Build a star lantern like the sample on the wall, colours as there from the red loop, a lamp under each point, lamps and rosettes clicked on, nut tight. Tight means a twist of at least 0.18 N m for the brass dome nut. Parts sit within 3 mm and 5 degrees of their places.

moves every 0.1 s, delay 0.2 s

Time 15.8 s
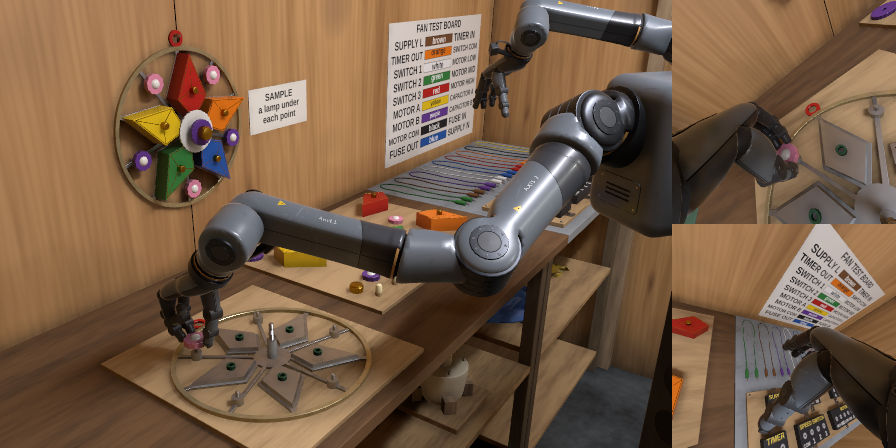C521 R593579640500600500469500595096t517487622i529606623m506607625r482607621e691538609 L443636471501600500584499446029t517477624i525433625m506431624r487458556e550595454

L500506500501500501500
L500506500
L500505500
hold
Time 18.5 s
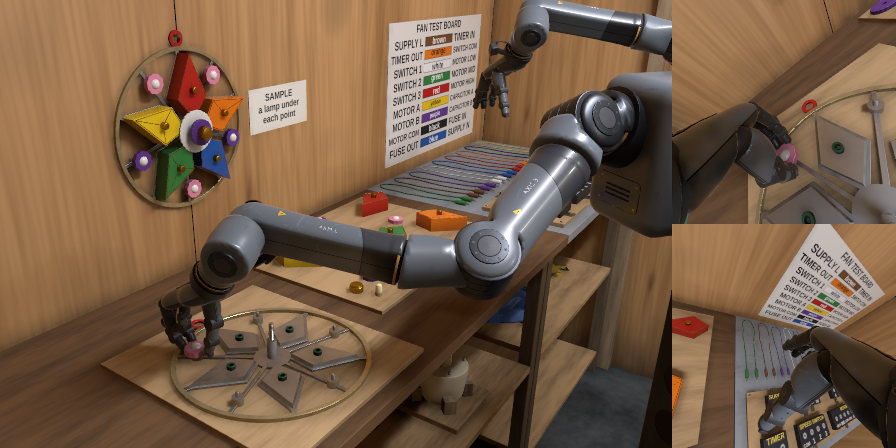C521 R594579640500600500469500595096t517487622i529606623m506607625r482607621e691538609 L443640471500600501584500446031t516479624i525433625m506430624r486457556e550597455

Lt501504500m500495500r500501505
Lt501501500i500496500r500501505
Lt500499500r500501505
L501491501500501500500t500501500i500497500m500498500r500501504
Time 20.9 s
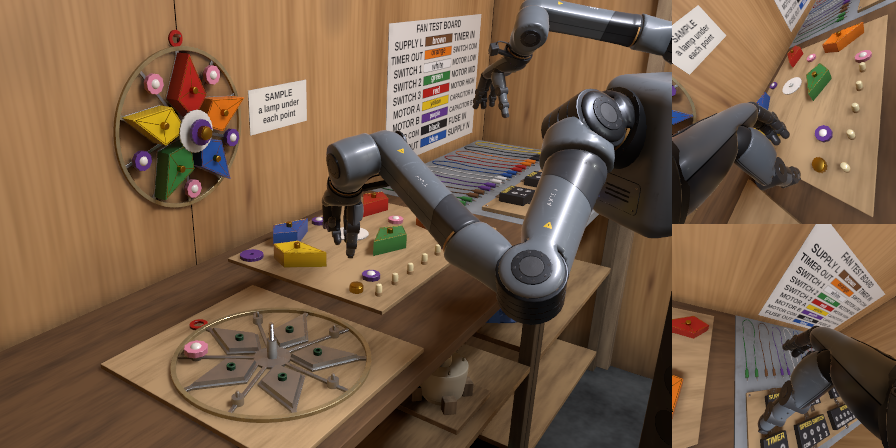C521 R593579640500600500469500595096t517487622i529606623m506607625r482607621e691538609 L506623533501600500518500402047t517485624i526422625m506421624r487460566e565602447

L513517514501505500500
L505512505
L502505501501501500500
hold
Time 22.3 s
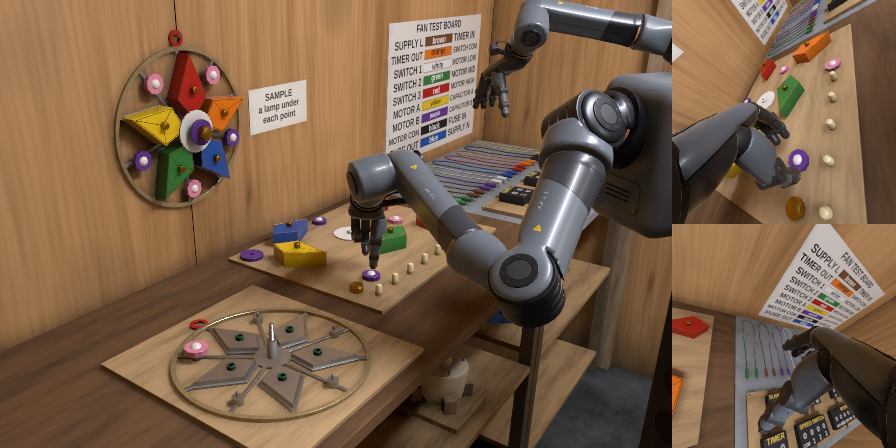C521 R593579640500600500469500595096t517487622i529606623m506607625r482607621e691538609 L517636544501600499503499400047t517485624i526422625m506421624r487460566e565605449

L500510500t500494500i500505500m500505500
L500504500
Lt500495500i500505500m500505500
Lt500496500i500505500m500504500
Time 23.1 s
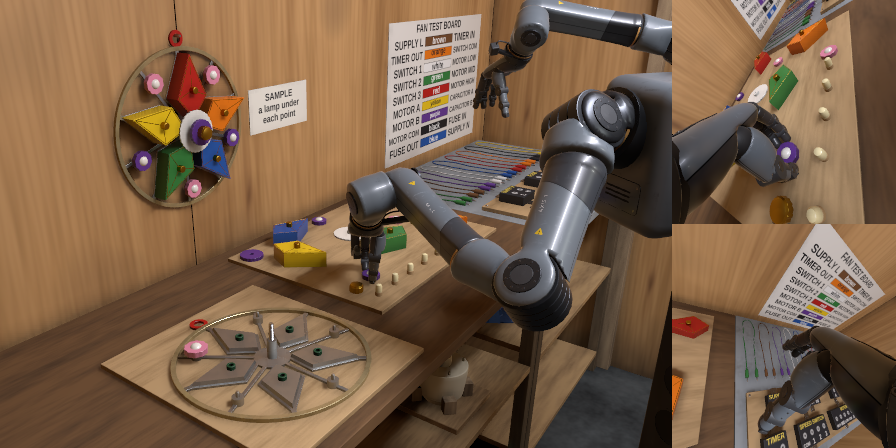C521 R594579640500600500469500595096t517487622i529606623m506607625r482607621e691538609 L517644544501600499503499400032t517478624i526430625m506429624r487460566e567606450

Lt501492498i500503499m500501499r500500499
Lt501487498i500504499m500502499r500500497
Li500505499m500504499
Lr500500497
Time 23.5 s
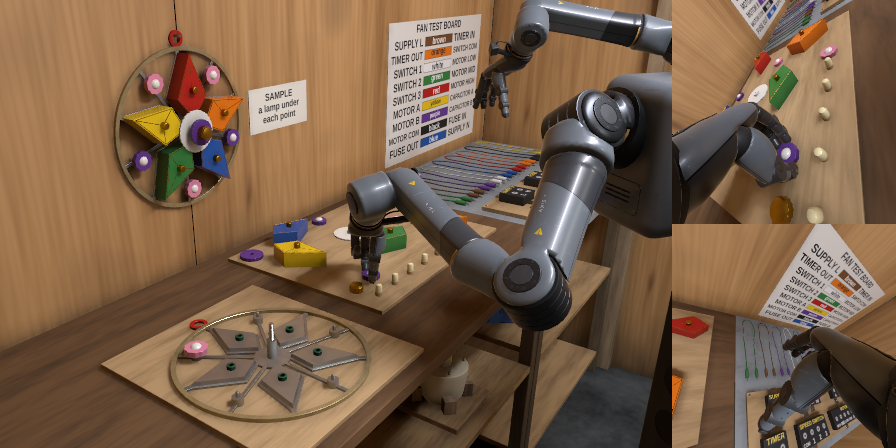C521 R594579640500600500469500595096t517487622i529606623m506607625r482607621e691538609 L517644544501600499503499400031t517478623i526431625m506430625r487460566e567606450

L500498500i500506499m500505498r500500497
L501489500r500500497
L500477499r500500497
L496465492500497500500
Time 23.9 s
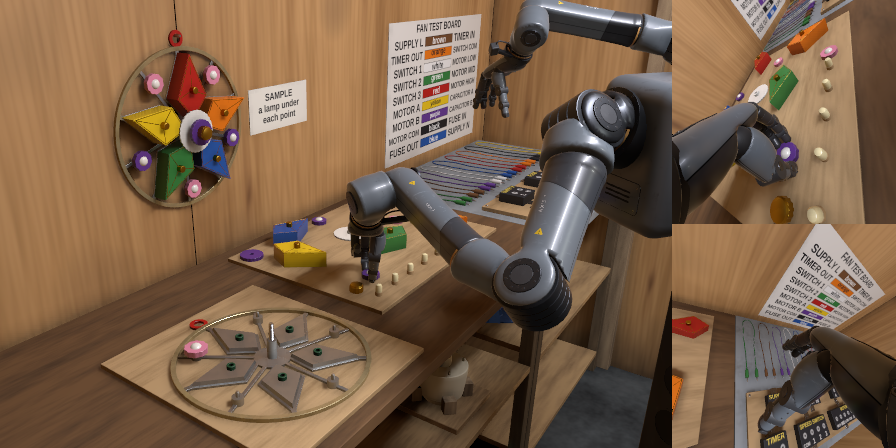C521 R593579640500600500469500595096t517487622i529606623m506607625r482607621e691538609 L517643544501600499503499400029t517476623i526431625m506430624r487460562e567606450

L492460483500492500500r500499497
L487466471500489500500
L482477460500487500500
L478488454500485500500r500499499
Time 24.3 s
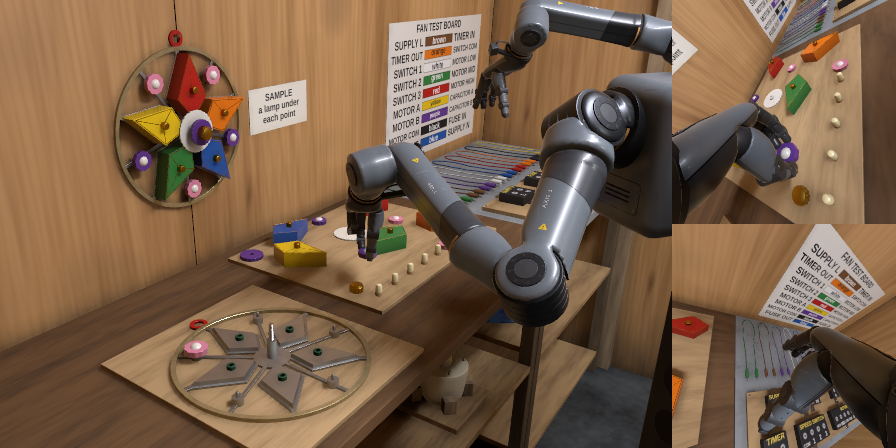C521 R593579640500600500469500595096t517487622i529606623m506607625r482607621e691538609 L515630541501600499509499400029t517476624i526431625m506430624r487459559e566604448

L477495452500485499500
L477499452500485499500
L477500452499485500500
L477500452499485501500
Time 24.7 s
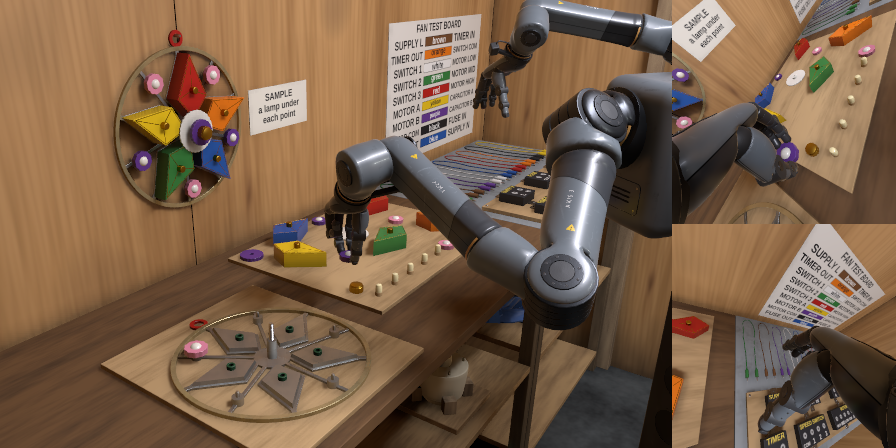C521 R594579640500600500469500595096t517487622i529606623m506607625r482607621e691538609 L506623522501600500530500405029t517476624i526431625m506430624r487458557e573602442

L478500453500486501500
L478501452500486500500
L477501452499485500500
L477500452499485500500
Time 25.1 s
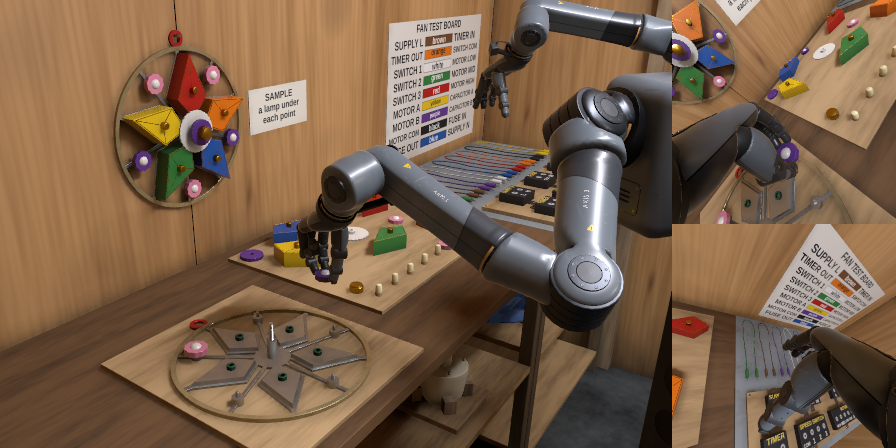C521 R594579640500600500469500595096t517487622i529606623m506607625r482607621e691538609 L493623499501600501552500415029t517476624i526431625m506430624r487458557e579601440

L478500452500485500500
L478500453500485500500
L477500453499485501500
L477500452499485501500
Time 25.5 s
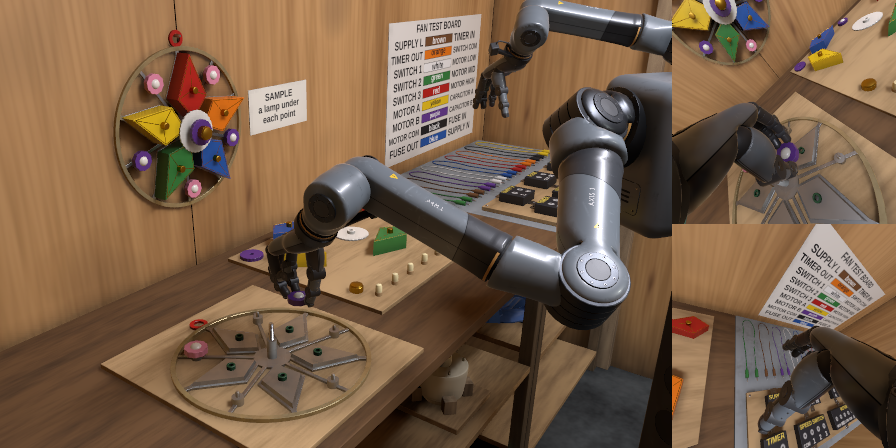C521 R593579640500600500469500595096t517487622i529606623m506607625r482607621e691538609 L484623481501600501568500427029t517476624i526431625m506430624r487458557e580599438

L477501453499486500500
L477504453500485500500
L478509455500485501500
L482518461499486501500
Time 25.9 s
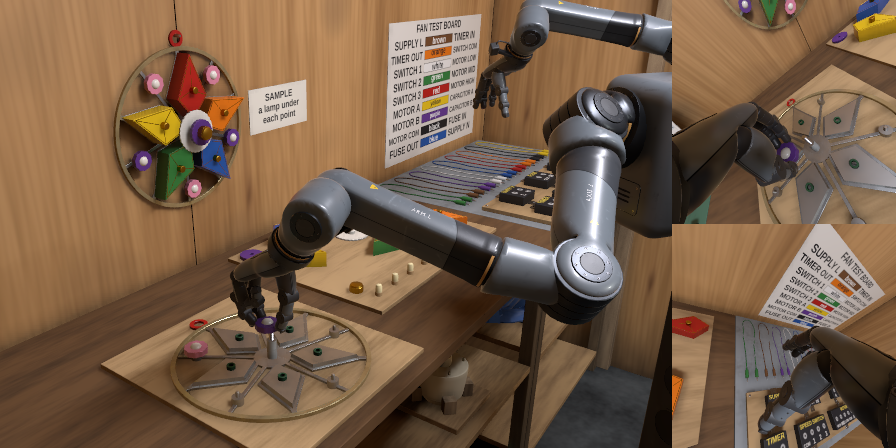C521 R594579640500600500469500595096t517487622i529606623m506607625r482607621e691538609 L472624458501600500584499446029t517476624i526431625m506430624r487458557e577597438

L485524469499488500500
L491524482499492500500
L496519493499496501500
L500511500499498501500
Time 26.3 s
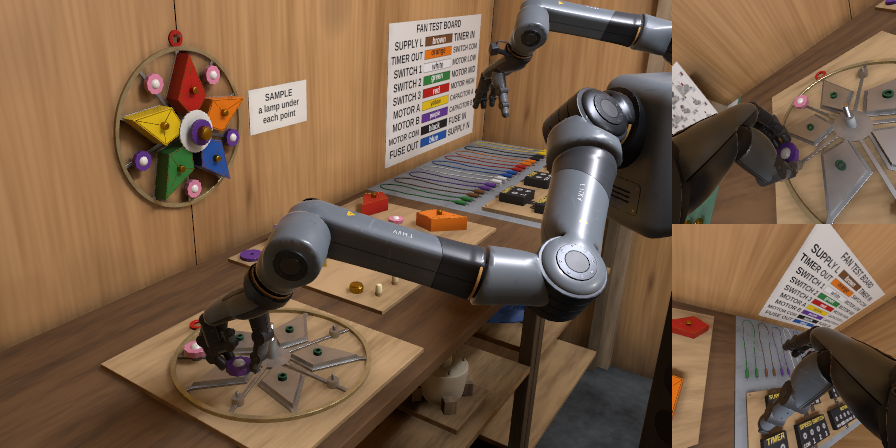C521 R593579640500600500469500595096t517487622i529606623m506607625r482607621e691538609 L464632443501600501593499464029t517476624i526431625m506430624r487458557e573597439

hold
L500500500
L500500500
hold
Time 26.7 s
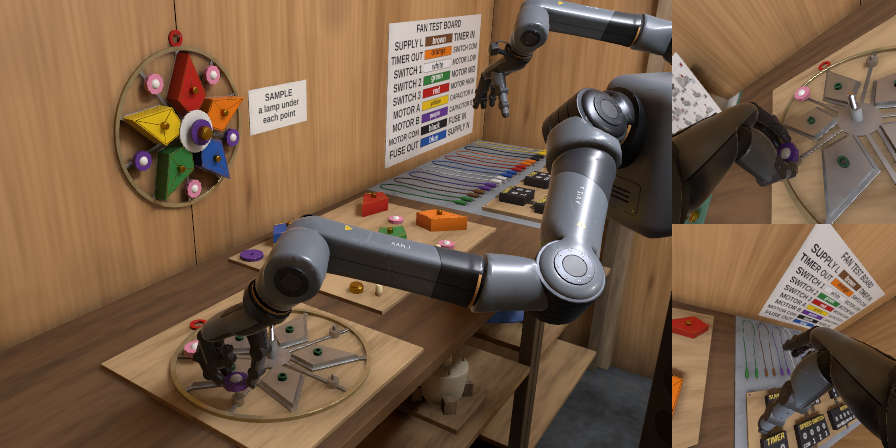C521 R594579640500600500469500595096t517487622i529606623m506607625r482607621e691538609 L463635442500600500594500466029t517476624i526431625m506430624r487458557e573599440

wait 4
L500503499
L501505499
L501506499
L501507500
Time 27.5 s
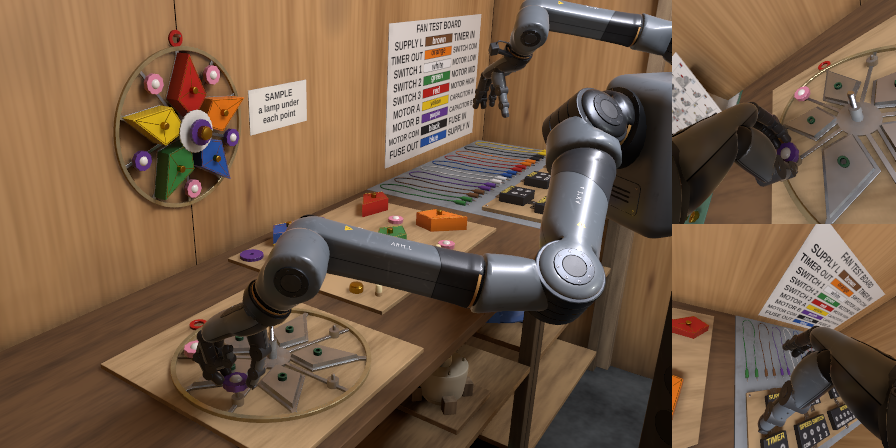C521 R593579640500600500469500595096t517487622i529606623m506607625r482607621e691538609 L463636442500600500594500466029t517476624i526431625m506430624r487458557e573599440

L500507500
L500506500
hold
L500501500
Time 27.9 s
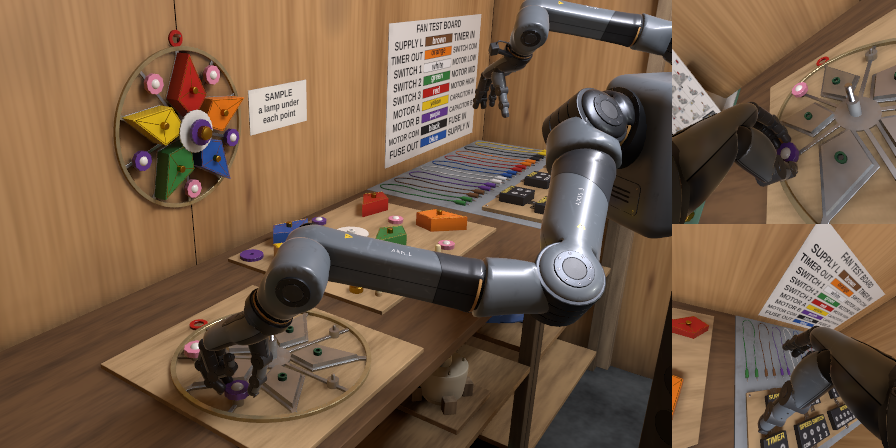C521 R594579640500600500469500595096t517487622i529606623m506607625r482607621e691538609 L463639442500600500594500466029t517476624i526431625m506430624r487458557e573600441

hold
hold
L500503500t502481495i499510497m500509497
L500506500t503470490i499516495m500514495r500500501
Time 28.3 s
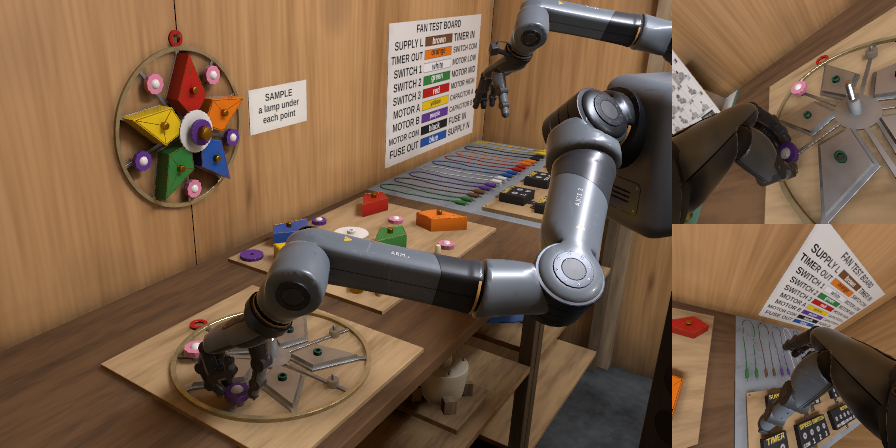C521 R594579640500600500469500595096t517487622i529606623m506607625r482607621e691538609 L463640442500600500594500466029t517476624i526431625m506430624r487458557e573600441

L501509500t504465487i499518494m500516494r500499500
L501512500m500516494
L500513500t505465487
L500515499501500498500
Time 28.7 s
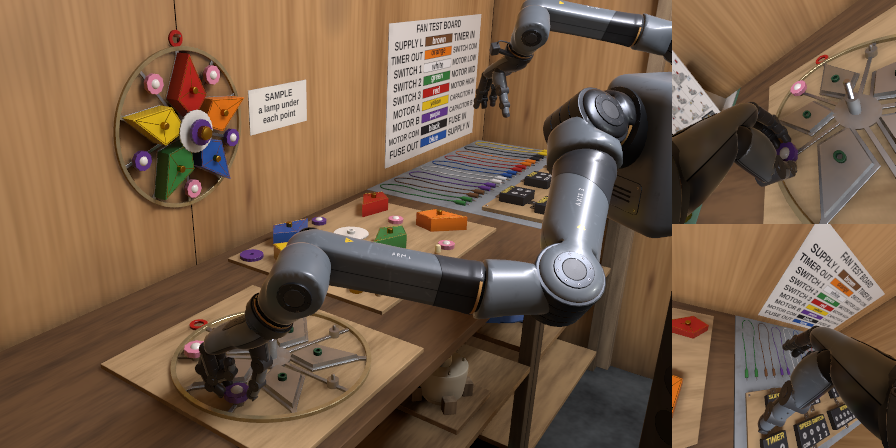C521 R594579640500600500469500595096t517487622i529606623m506607625r482607621e691538609 L463640442499600500594501466027t516475623i525433624m506431624r486457557e573600441

hold
hold
L500506499
L500500499t503473491i499512497m500512496
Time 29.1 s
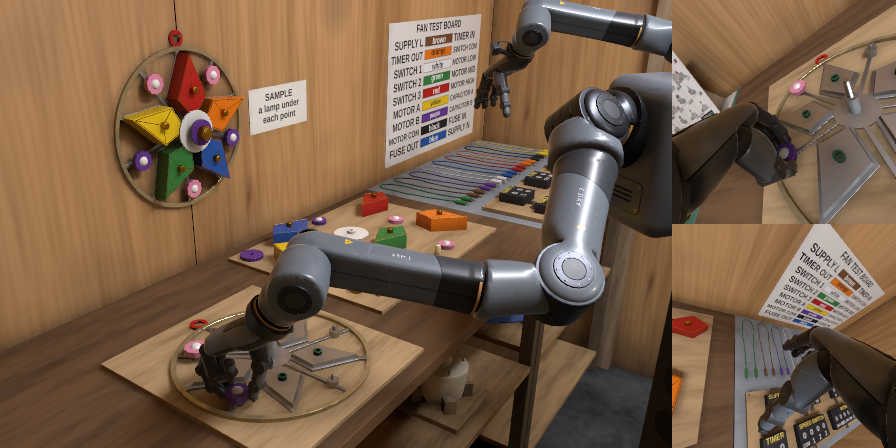C521 R594579640500600500469500595096t517487622i529606623m506607625r482607621e691538609 L463641442499600500594501466026t516475623i525433624m506431623r486457557e573600442

L500498499t501490498i500504499m500504499
L500497499t500501500i500499500m500499500
L501497500t500501500i500499500m500499500
Lt500501500i500499500m500499500
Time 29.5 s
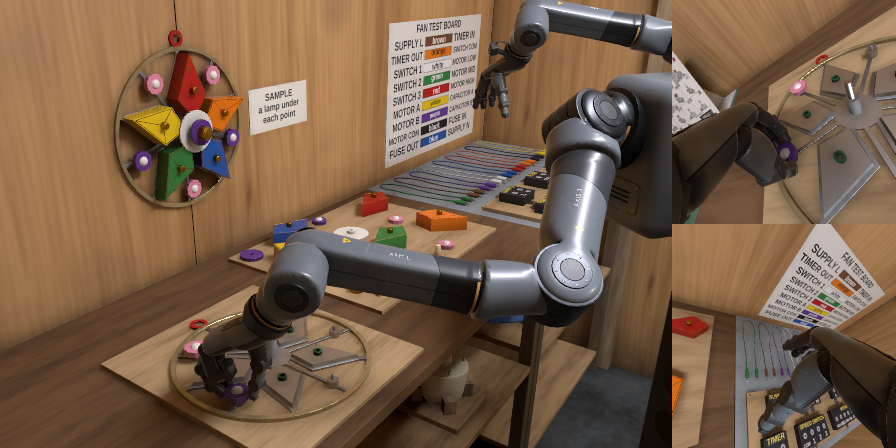C521 R593579640500600500469500595096t517487622i529606623m506607625r482607621e691539609 L463640442501600500594499466028t517476624i525432624m506431624r486457557e573600441

Lt500501500i500498500m500498500
Lt500506500i501494500m500495500r500501501
Lt500507499i501493500m500493500r500501505
L500500500t500504500i500496501m500495501r500502506
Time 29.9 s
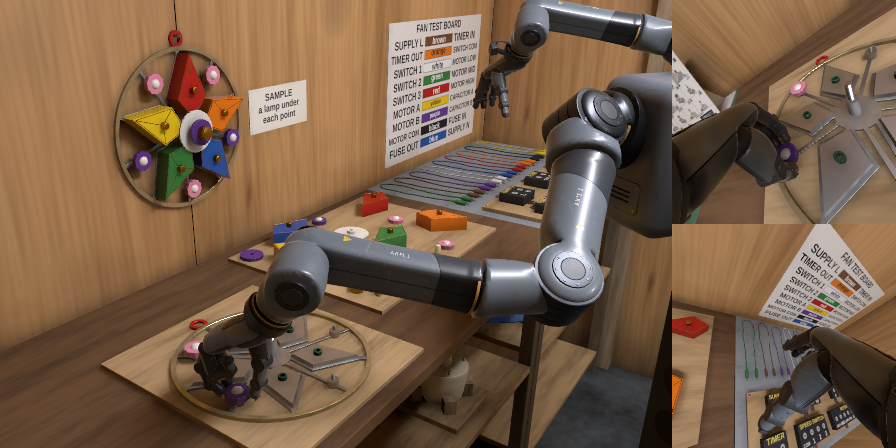C521 R594579640500600500469500595096t517487622i529606623m506607625r482607621e691538609 L463640442501600500594499466033t517479624i526430624m506428624r486457557e573600441

L500498500i500498501r500502507
L499488502500501500500t500501500i500498500m500499500
L497476508500502500500r500500503
L494469520500504500500i500498500m500499500
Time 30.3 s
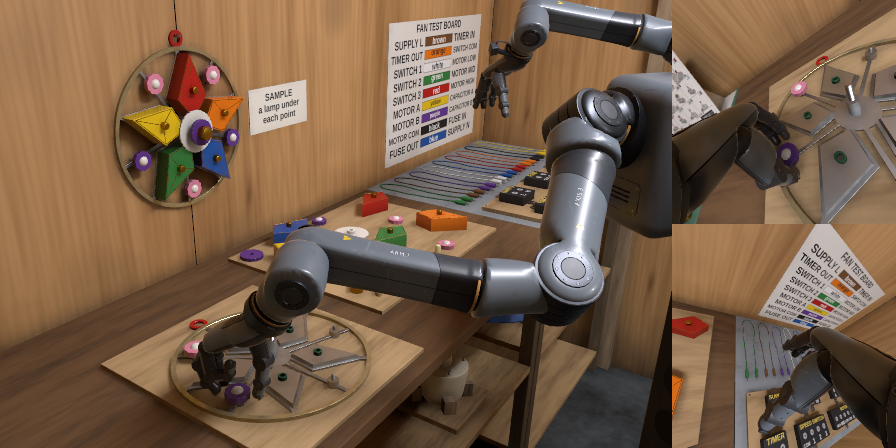C521 R593579640500600500469500595096t517487622i529606623m506607625r482607621e691538609 L463639442501600500594499466044t517484624i526424625m506422625r487460564e573600441

L491469531500506500500i500499500r500500501
L489475542500507500500
L488483549500507500500
L488490551500507500500
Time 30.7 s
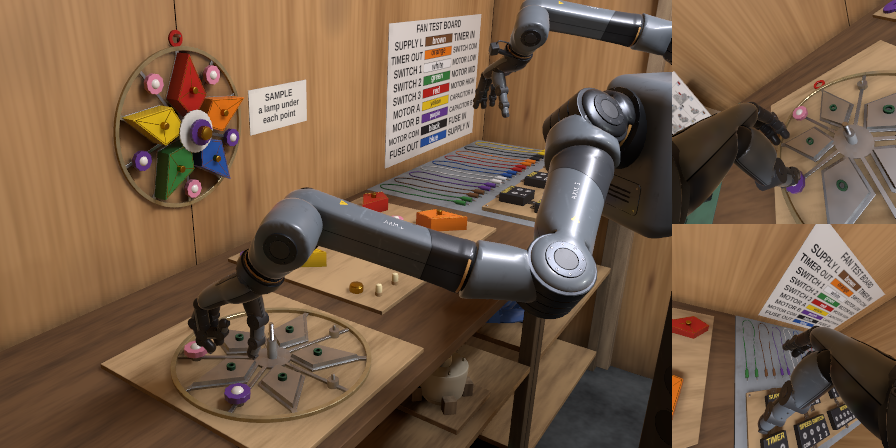C521 R594579640500600500469500595096t517487622i529606623m506607625r482607621e691538609 L461626452500600500591500459047t516485623i526422625m506421624r487460566e570596440

L489495552500507500500
L491497553500507500500
L493499554501508500500
L496500554501508500500
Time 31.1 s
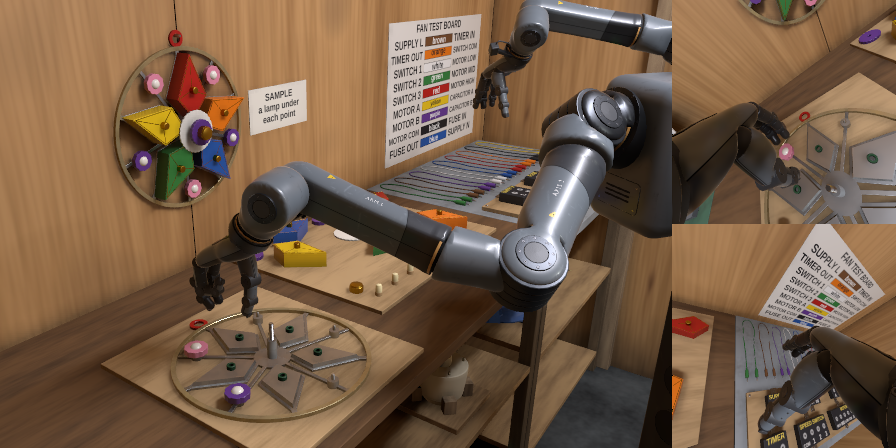C521 R593579640500600500469500595096t517487622i529606623m506607625r482607621e691538609 L457623475501600500587499450047t517485623i526422625m506421625r487460566e562596444

L498499555500508500500
L500499554500508501500
L503499553501508501500
L506499554501508500500
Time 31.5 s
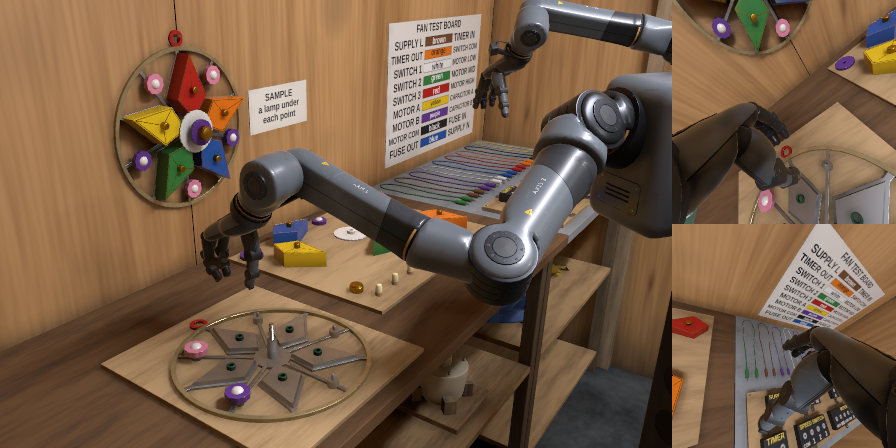C521 R593579640500600500469500595096t517487622i529606623m506607625r482607621e691538609 L456623498501600500580499440047t517485623i526422625m506421625r487460566e555596450

L510500553500509500500
L513499552500509500500
L517499550500509500500e490499511
L521499550501509500500e491499510
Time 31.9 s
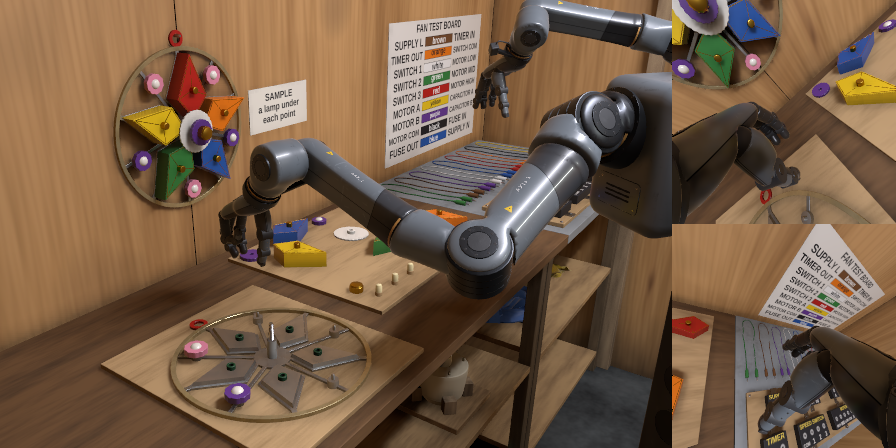C521 R593579640500600500469500595096t517487622i529606623m506607625r482607621e691538609 L459623519501600500573499431047t517485623i526422625m506421625r487460566e549597456

L524500548501509500500
L528499545500509500500
L532499543500510500500
L535500540501510500500
